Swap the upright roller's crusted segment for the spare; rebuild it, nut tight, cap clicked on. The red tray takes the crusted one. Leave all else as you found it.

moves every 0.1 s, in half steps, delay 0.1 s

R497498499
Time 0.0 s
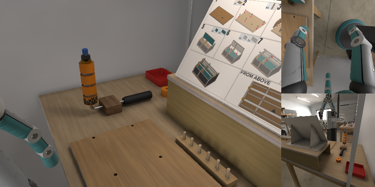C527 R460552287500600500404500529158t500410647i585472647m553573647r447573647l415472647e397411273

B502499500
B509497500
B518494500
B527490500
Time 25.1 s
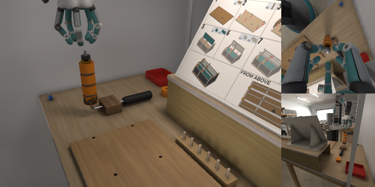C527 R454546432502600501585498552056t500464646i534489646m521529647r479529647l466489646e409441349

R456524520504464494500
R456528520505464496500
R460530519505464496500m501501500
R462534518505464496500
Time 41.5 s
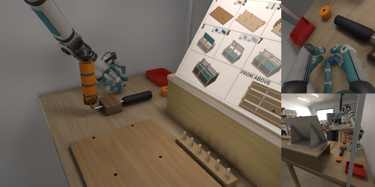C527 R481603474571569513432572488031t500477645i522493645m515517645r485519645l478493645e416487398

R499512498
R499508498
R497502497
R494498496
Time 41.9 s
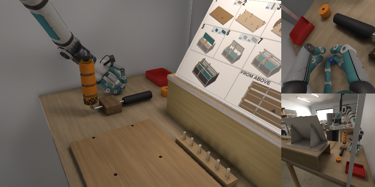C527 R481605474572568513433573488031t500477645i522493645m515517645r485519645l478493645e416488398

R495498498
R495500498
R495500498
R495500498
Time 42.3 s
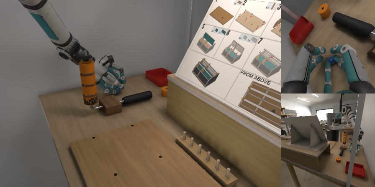C527 R480605474572568513433573488031t500477645i522493645m515517645r485519645l478493645e415488398

R497500497
R497500497
hold
hold
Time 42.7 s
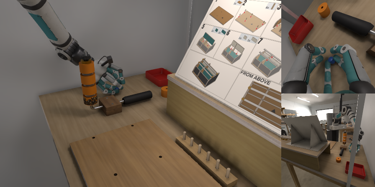C527 R479606474572568513433573488031t500477645i522493645m515517645r485519645l478493645e415488398

R501498497
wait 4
R501496497t500499500i501500500m498501499r502500499l499500500
R501494497t500497501i503499501m500504500r500503500l497499501
Rt500494502i506498502m502506501r498505501l494498502
R501496497
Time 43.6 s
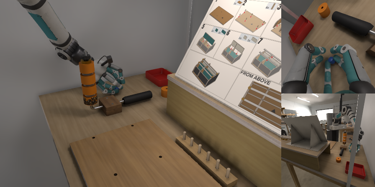C527 R479605474572568513433573488034t500475645i523493645m515519645r484520645l477493645e415487398

R501496497t500495501i506498501m503507501r497506501l494498501
R499494498t500498500i502499500m502503500r499502500l497499500
Rt500496500i504498500m503504500r498504500l495499500
R501494497t500499500i501499500m501501500r500501500l498500500
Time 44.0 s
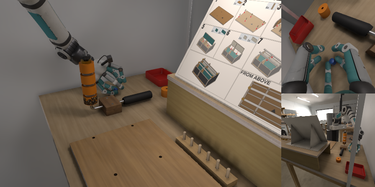C527 R479604474572568513433573488046t500470647i529491646m518525646r482525646l471491646e415487398

Rt500496500i505499500m502503500r498503500l496499500
R501496497t500498500i502500500m501501500r499501500l499499500
Rt500496500i504499500m502503500r498503500l497499500
Rt500498500i502499500
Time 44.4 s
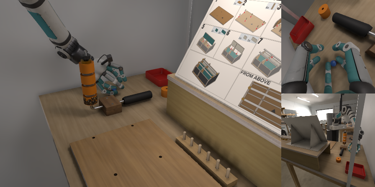C527 R479604474572568513433573488052t500466647i532490647m520527646r480527646l468490646e415487398

hold
hold
hold
R502482499
R502464499
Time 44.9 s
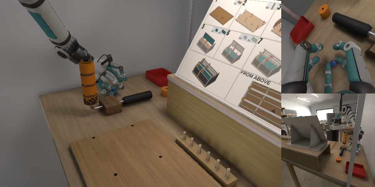C527 R479603474572568513433573488056t500465647i534489647m521529646r479529646l466489646e415486398

R501452497
R499454496t500498500i502500500m501501500r499501500l498499500
R501468497499500503500t500495500i505498500m503504500r497504500l495498500
R502486499497500510500t500493500i507498500m504506500r496506500l493498500
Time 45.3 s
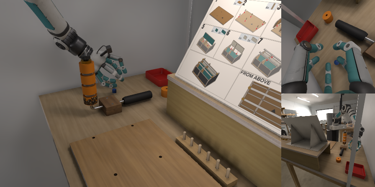C527 R479594474571569513432573488059t500463647i535489647m522530646r478530646l465489646e414480395

R504494499496500518500
R503494497496500525500m502503500r498503500
R503492497496500529500
R502494499495500534500
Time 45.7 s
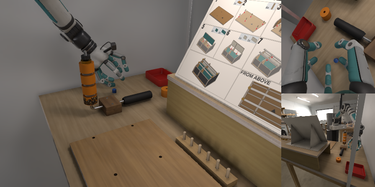C527 R479594474559580511421560486070t500457647i541487647m525535646r475535646l459487647e417478392

R501496497493500534500
R501498497495500534500
R501500497495500534500
R499500498495500534500
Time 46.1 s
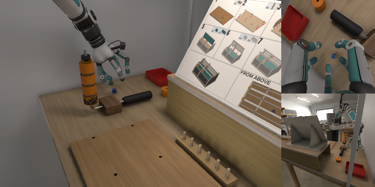C527 R478594474537593507409538484070t500457647i541487647m525535646r475535646l459487647e423479391

R499500498493500534500
R499500498493500534500
R499500496495500534500
R499498498496500531500
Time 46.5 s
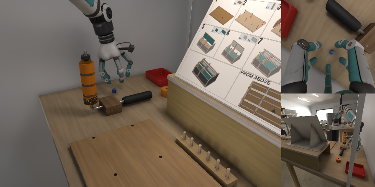C527 R477594473513599502402513482070t500457647i541487647m525535646r475535646l459487647e429484391

R499498498498500524500
R499498498497500516500
R497498499499500509500
hold
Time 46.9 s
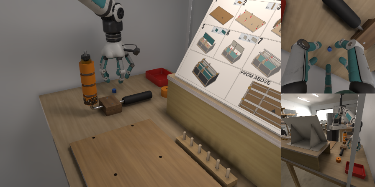C527 R477594473500600500402500482070t500457647i541487647m525535646r475535646l459487647e432489392

hold
hold
R499494492499506498500t500504500i497501500m498497500r501497500l503501500
R496488489499514498500t500507500i493502500m496494500r504494500l507502500
R490480484500524500500t500510500i490503500m494492500r505492500l510503500
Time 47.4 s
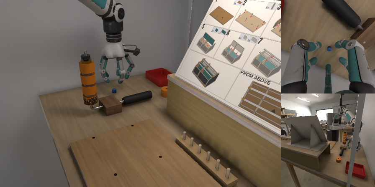C527 R476594473500600500401500485067t500459647i540487647m524534646r475534646l460487647e432487391

R487476481500530500500t500511500i489504500m494491500r507491500l511503500
R487472481500534500500t500505500
R485470482500536500500t500506498i492502497m495493497r505494497l508502497
R485470482500536500500t500501500i499500500m499499500r500499500l501500500
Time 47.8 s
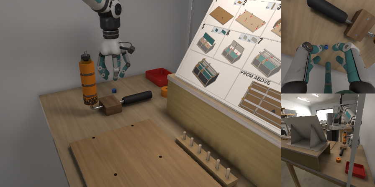C527 R474589469500600500400500508045t500470647i529491647m518525647r482525646l471491647e430480388

R484472485500536500500t500503500i497501500m498498500r501498500l502501500
R484472485500536500500t500502499i497501499m498497499r502498499l503501499
R484470485500534500500t500511496i485505494m491488494r509488494l515505494
R484470485500534500500t500501501i499500501m500499501r500500501l501500501
